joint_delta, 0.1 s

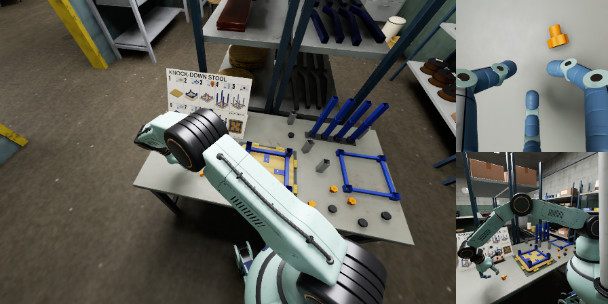R joints -38 60 66 -28 65 -79, 479 290 72, 3 -43 -90, -69 65 -33, 41, tips 0 -29 146, 24 14 146, -25 15 146. Torso joints 267. Base. Camera 42 195 783, 54 -12 -84, -21 -98 0

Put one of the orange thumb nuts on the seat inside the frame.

R489516487480530429499t500499500i500500500m500499500 B500500500
